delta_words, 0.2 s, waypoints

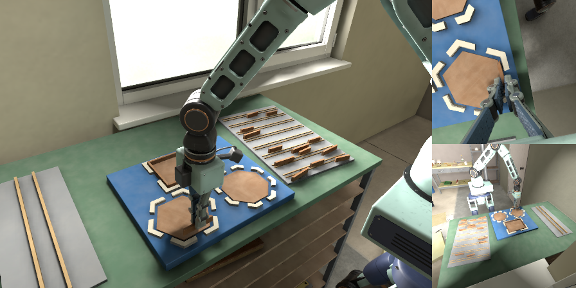R -20 539 499, -1 100 0, 59 1 -81, 5. Base. Camera 620, 2 55 83, 100 -4 0

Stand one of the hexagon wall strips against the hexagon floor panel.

R down 21 away 2 tipright 1 close 5 B500500500
